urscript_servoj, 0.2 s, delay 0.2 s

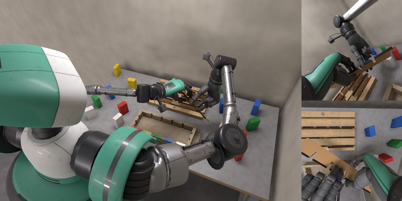R joints 66 42 -52 69 82 -110 63, 485 -243 153, -65 54 -54, 41 -35 -84, 45, tips 15 16 124, 24 76 126, 6 76 125, -10 43 56, -22 42 51. L joints 64 12 -80 97 8 -50 64, 501 -195 168, 39 -34 -85, -69 50 -52, 13, tips 15 -33 124, 24 -61 125, 6 -61 125, -10 -40 66, -21 -39 60. Torso joints 322. Base. Camera -146 -391 882, 59 34 -73, 42 -90 -8
servoj([1.1529, 0.7313, -0.9084, 1.2043, 1.4397, -1.9227, 1.1002]) # right
rq_move(135) # right
set_thumb([0.015, 0.016, 0.124]) # right
set_index([0.024, 0.076, 0.126]) # right
set_middle([0.006, 0.076, 0.125]) # right
set_ring([-0.010, 0.043, 0.056]) # right
set_little([-0.022, 0.042, 0.051]) # right
servoj([1.1219, 0.2158, -1.3976, 1.6964, 0.1325, -0.8747, 1.1120]) # left
rq_move(221) # left
set_thumb([0.015, -0.033, 0.124]) # left
set_index([0.024, -0.061, 0.125]) # left
set_middle([0.006, -0.061, 0.125]) # left
set_ring([-0.010, -0.040, 0.066]) # left
set_little([-0.021, -0.039, 0.060]) # left
set_torso([0.322])
set_base([0.000, 0.000, 0.0000])

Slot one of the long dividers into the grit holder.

rq_move(175) # right
set_thumb([0.016, 0.030, 0.122]) # right
set_index([0.023, 0.069, 0.124]) # right
set_middle([0.006, 0.068, 0.123]) # right
set_ring([-0.010, 0.043, 0.055]) # right
set_little([-0.021, 0.042, 0.051]) # right
servoj([1.1193, 0.2139, -1.3977, 1.6930, 0.1279, -0.8720, 1.1136]) # left
rq_move(231) # left
set_thumb([0.015, -0.037, 0.124]) # left
set_index([0.024, -0.056, 0.126]) # left
set_middle([0.006, -0.057, 0.125]) # left
set_base([0.000, 0.000, -0.0001])
